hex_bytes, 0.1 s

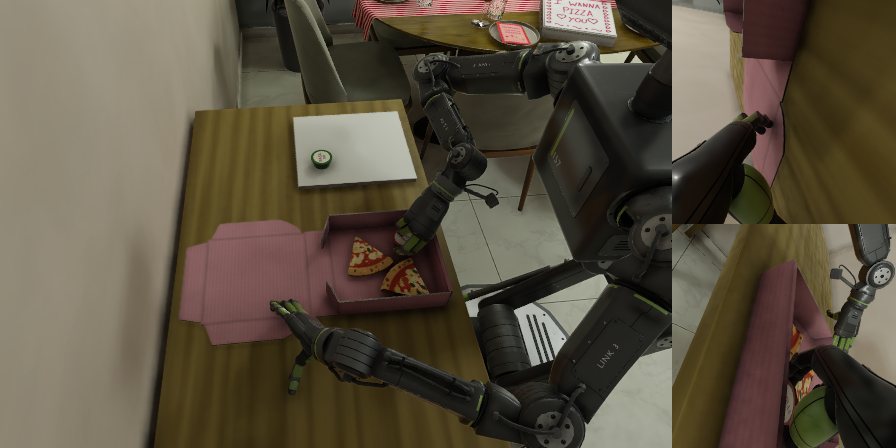R 167 861 644, -47 87 16, -33 0 -94, 47, tips 15 15 124, 24 76 125, 6 78 125, -10 42 57, -22 41 52. L -91 872 376, -65 74 -17, 16 -8 -98, 96, tips 15 36 106, 21 -130 107, 4 -130 109, -13 -131 105, -30 -124 85. Base. Camera 1683, 1 78 62, 100 -1 0

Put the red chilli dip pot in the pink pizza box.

7F97FF80080080080084E8007DF80080081A80080081A800800800800800800800800800800800800800000800800800800800800800800800800800800800800800800800800
